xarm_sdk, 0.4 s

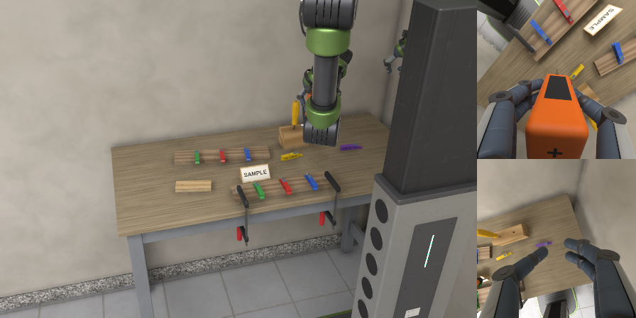R 508 -273 361, 50 -5 -87, -21 -98 -6, 25, tips 0 -22 145, 12 20 146, -12 21 146. L 486 56 252, 1 0 -100, 74 67 1, 36, tips 0 27 145, 12 -26 146, -12 -26 147. Base. Camera -956 724 1038, 82 -22 -53, -27 -96 -1
right.set_servo_cartesian([507.8, -272.9, 360.8, -176.0, -29.6, -13.9])
right.set_gripper_position(167)
right.move_thumb(0.0, -21.7, 145.3)
right.move_index(11.5, 19.9, 146.0)
right.move_middle(-11.5, 20.5, 146.3)
left.set_servo_cartesian([486.5, 55.9, 251.6, 179.5, 0.5, 132.0])
left.set_gripper_position(241)
left.move_thumb(0.0, 26.7, 144.5)
left.move_index(11.5, -26.1, 146.5)
left.move_middle(-11.5, -26.2, 146.7)
base.move(0.0, 0.0, 0.0)

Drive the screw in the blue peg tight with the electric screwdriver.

right.set_servo_cartesian([507.4, -272.6, 361.0, -176.0, -29.7, -13.8])
right.set_gripper_position(168)
right.move_thumb(0.0, -21.7, 145.2)
right.move_index(11.5, 19.3, 146.0)
right.move_middle(-11.5, 20.1, 146.4)
left.set_servo_cartesian([414.3, 91.8, 205.9, 179.6, 0.0, 146.7])
left.set_gripper_position(141)
left.move_thumb(0.0, 2.2, 134.9)
left.move_index(11.5, -6.7, 140.0)
left.move_middle(-11.5, -5.9, 140.2)
